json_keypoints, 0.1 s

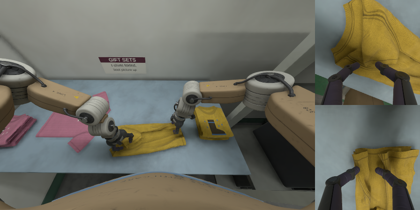R 383 -98 34, 8 9 -99, -99 -7 -9, 37, tips 0 -27 146, 0 26 147. L 273 172 44, 4 -11 -99, 61 -78 11, 37, tips 0 27 146, 0 -26 146. Base. Head 0 52. Camera 94 0 623, 61 0 -79, 0 -100 0
{"right": {"points": [372.6, -108.8, 153.6, 410.9, -96.3, 37.0, 354.6, -100.0, 31.9], "thumb": [0.0, -26.8, 146.1], "index": [0.0, 26.4, 146.7]}, "left": {"points": [268.4, 185.4, 163.1, 290.5, 149.8, 47.2, 256.0, 194.1, 40.8], "thumb": [0.0, 26.8, 145.8], "index": [0.0, -26.3, 146.4]}, "base": [0.0, 0.0, 0.000], "head": [0.001, 0.908]}

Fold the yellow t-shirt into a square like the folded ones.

{"right": {"points": [387.3, -107.3, 154.3, 411.3, -95.8, 33.8, 354.2, -99.6, 35.7], "thumb": [0.0, -27.7, 146.5], "index": [0.0, 26.7, 146.8]}, "left": {"points": [270.0, 182.5, 164.2, 289.8, 150.2, 46.9, 255.5, 194.3, 42.4], "thumb": [0.0, 27.3, 146.0], "index": [0.0, -26.4, 146.3]}, "base": [0.2, 0.0, 0.000]}
